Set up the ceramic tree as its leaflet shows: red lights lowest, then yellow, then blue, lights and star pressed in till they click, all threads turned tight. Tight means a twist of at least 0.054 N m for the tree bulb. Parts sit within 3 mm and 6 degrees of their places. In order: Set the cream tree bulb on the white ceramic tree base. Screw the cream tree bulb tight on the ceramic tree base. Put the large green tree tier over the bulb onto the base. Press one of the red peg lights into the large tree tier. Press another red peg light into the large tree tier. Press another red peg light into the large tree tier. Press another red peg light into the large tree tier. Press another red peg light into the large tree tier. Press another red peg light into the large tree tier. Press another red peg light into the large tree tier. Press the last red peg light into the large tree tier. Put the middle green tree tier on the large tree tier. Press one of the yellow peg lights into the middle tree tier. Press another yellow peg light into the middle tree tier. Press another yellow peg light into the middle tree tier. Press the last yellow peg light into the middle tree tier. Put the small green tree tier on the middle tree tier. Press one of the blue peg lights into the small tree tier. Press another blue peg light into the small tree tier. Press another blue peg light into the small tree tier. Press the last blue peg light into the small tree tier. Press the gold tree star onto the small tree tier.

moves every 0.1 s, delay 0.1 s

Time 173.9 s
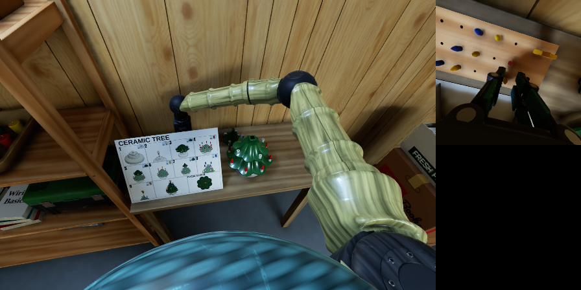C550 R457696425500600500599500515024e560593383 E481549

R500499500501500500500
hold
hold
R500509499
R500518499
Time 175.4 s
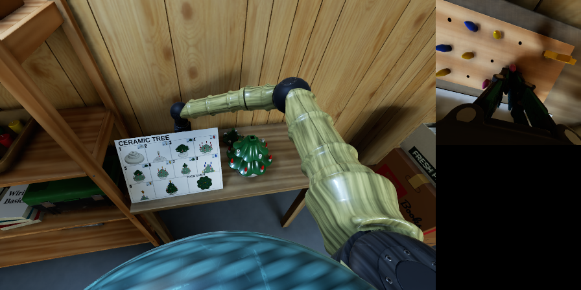C550 R457705424500600500599500515011e558598382 E481549

hold
R500489499
R500477499
R504466500500503500500e513485501
R510461501499507500500
R520459503499511500500
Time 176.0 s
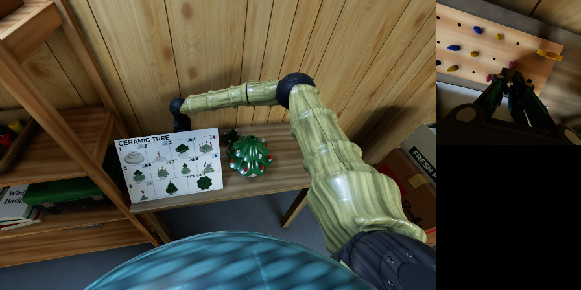C549 R458696424500600501599500513011e561593383 E481549

R529460503499514500500
R534462502499515500500
R536464501499515499500
R538468497499515499500
R541471493500515499500
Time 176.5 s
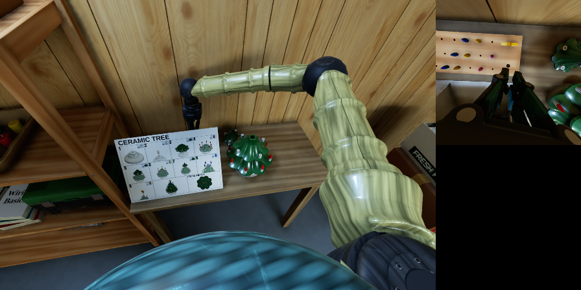C550 R473674426499600500599501488011e578580381 E481549

R543475488500515500500e544487486
R544480482499515500500e547492483
R543485478499515500500e544494482
R543487477499515499500e546494479
R544491475499515499500e545497477
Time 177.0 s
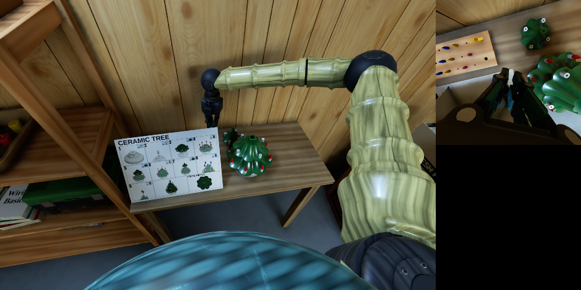C550 R496662418499600501592501461011e603573372 E481549

R544491475499515500500
R544492474499515500500
R544492474499515499500
R544494474499515499500
R544496475499515499500
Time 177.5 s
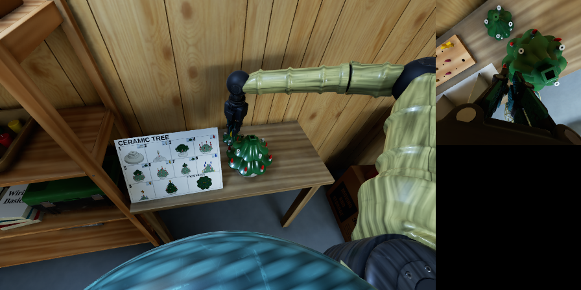C550 R520657404499600501578501437011e627571357 E481549

R544499476499515500500
R544502477499515500500
R541505480499514499500
R536507483500512499500
R527507488500509499500
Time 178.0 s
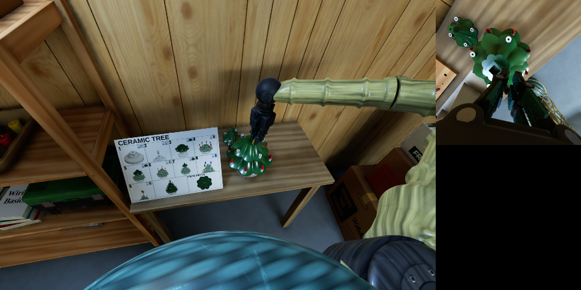C549 R543657391499600500557501418011e648573338 E481549

R518504493500506500500
R508502496499503500500
hold
hold
hold
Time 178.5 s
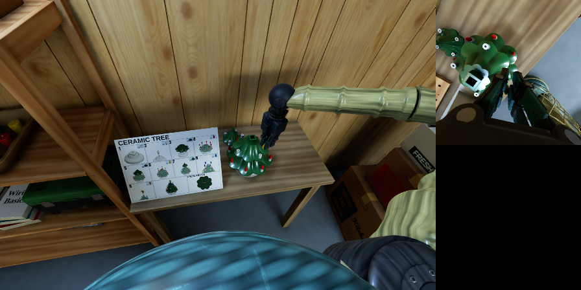C550 R552659387499600500549500413011e654575330 E481549

R498504498e498504502
R495509497500500499500e498505504
R495512498
R496513499
R498513499
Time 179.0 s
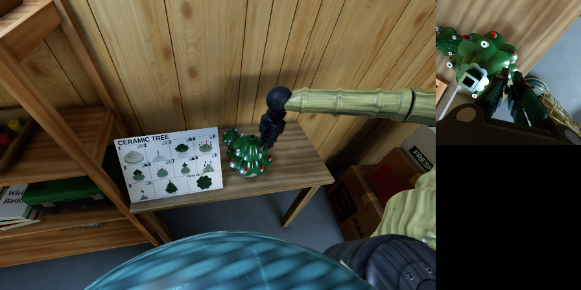C550 R551662387500600500549500413011e653576332 E481549

R499512499
R499509499
R499507499
R500505499501500501500
R500505499
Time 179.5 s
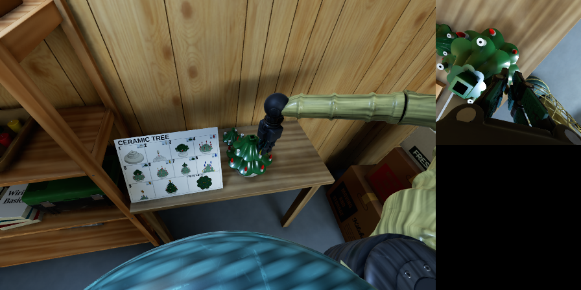C550 R550668387500600500549499413011e652577333 E481549

R500506499502500501500
R500507500
R500508500
R500509500
R500506500
